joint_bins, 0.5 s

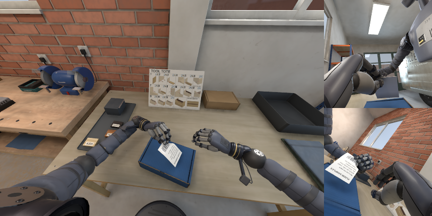R joints 19 60 -46 114 -25 30 76, 426 -92 144, 24 75 -61, 18 59 79, 12, tips 15 33 124, 21 60 125, 4 60 125, -13 60 121, -27 63 109. L joints 26 27 -36 82 -36 89 115, 381 55 167, -63 -72 -29, -14 47 -87, 0, tips 15 -40 124, 20 -50 126, 4 -52 125, -13 -53 121, -27 -49 110. Torso joints 719. Base. Head 11 43. Camera 132 15 616, 72 15 -68, 20 -98 0

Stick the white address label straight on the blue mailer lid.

128 128 128 128 128 128 128 32 128 128 128 128 128 128 128 128 128 128 128 128 128 128 128 113 136 133 134 121 112 112 0 128 128 128 128 128 128 128 128 128 128 128 128 128 128 128 128 128 128 128 128 128
